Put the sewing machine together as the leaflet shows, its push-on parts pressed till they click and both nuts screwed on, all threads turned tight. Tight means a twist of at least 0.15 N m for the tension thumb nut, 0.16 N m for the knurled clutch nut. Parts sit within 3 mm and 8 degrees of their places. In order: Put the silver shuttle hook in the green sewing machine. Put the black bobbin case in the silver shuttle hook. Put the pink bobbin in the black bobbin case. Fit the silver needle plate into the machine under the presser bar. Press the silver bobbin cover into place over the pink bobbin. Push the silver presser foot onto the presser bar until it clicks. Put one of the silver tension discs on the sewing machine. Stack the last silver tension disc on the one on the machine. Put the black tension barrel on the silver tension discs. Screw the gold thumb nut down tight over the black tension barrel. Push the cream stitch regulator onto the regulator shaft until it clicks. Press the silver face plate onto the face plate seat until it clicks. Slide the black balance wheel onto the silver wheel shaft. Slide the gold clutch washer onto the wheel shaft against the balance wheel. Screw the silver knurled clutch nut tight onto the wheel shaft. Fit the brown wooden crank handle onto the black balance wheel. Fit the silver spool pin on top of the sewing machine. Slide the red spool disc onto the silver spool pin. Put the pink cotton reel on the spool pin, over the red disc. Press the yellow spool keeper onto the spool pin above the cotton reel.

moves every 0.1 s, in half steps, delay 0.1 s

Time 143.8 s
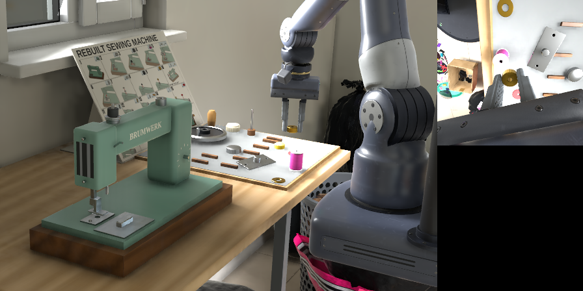C517 R548609652501600500401501510025e576493601

R443444434500462496500
R440444433500460496500
R438446431498458498500
R438448433498456498500
R438446433500454500500
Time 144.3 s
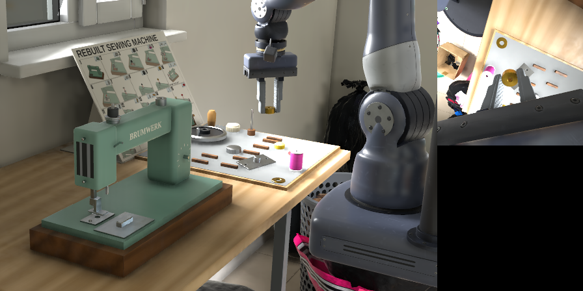C517 R534595635504600501403505478025e579489585

R438446433498452500500
R436448433498452502500
R434450431498452502500
R434450429496454502500
R434452431496456502500
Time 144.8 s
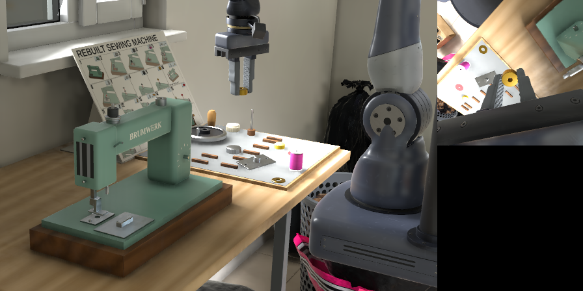C517 R515580615503600503424505435025e582488578

R434454429496458504500
R434458427494462504500
R432462425494470502500
R430464423496478502500
R432470425498488502500
